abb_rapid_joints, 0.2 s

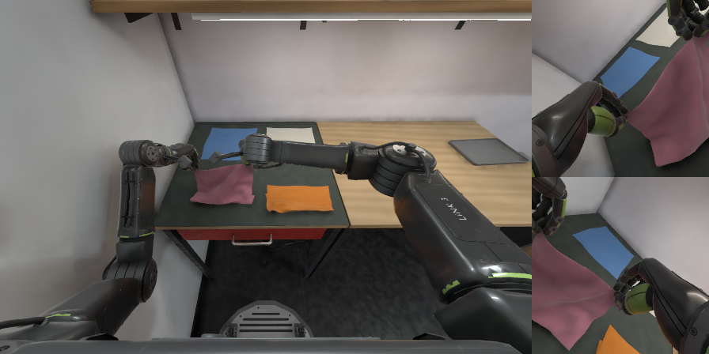R joints 80 11 -91 88 -145 68 -107, 569 65 952, 17 4 -98, 96 24 17, 0, tips 16 44 121, 21 58 124, 4 58 124, -12 55 121, -27 57 109. L joints 28 15 2 101 25 -84 -11, 567 261 931, 14 -3 -99, -96 24 -14, 0, tips 16 -44 122, 21 -58 126, 4 -57 125, -12 -52 122, -27 -55 109. Torso joints 448. Base. Head 0 49. Camera 102 1 1414, 66 0 -75, 0 -100 0
T_ROB_R: MoveAbsJ [79.8,11.3,-91.3,87.5,-144.8,67.9,-106.8], vmax, fine, tool0;
T_ROB_R: g_MoveTo 0.0;
T_ROB_R: Set_thumb [16.0,44.0,121.2];
T_ROB_R: Set_index [21.2,58.0,124.5];
T_ROB_R: Set_middle [4.1,57.6,124.1];
T_ROB_R: Set_ring [-12.4,55.4,121.5];
T_ROB_R: Set_little [-27.4,56.6,108.9];
T_ROB_L: MoveAbsJ [27.6,15.1,2.5,100.6,25.3,-84.2,-10.8], vmax, fine, tool0;
T_ROB_L: g_MoveTo 0.0;
T_ROB_L: Set_thumb [16.1,-43.5,122.2];
T_ROB_L: Set_index [21.4,-58.3,125.6];
T_ROB_L: Set_middle [4.1,-57.3,124.8];
T_ROB_L: Set_ring [-12.5,-52.2,121.7];
T_ROB_L: Set_little [-27.3,-54.8,109.2];
Set_torso [447.8];
Set_base [0.0,0.0,0.0];
Set_head [-0.1,48.7];

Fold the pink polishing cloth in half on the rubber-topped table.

T_ROB_R: MoveAbsJ [82.1,11.5,-90.1,87.6,-143.5,68.4,-107.8], vmax, fine, tool0;
T_ROB_R: g_MoveTo 0.3;
T_ROB_R: Set_thumb [16.0,48.8,119.4];
T_ROB_R: Set_index [20.9,52.6,122.6];
T_ROB_R: Set_middle [4.2,57.2,124.1];
T_ROB_R: Set_ring [-12.4,56.0,121.5];
T_ROB_L: MoveAbsJ [30.1,15.1,2.9,101.1,25.7,-85.7,-10.5], vmax, fine, tool0;
T_ROB_L: Set_thumb [16.1,-51.0,119.3];
T_ROB_L: Set_index [20.9,-50.7,123.1];
T_ROB_L: Set_middle [4.3,-53.8,123.3];
T_ROB_L: Set_ring [-12.5,-52.2,121.8];
Set_base [-0.1,0.0,0.0];
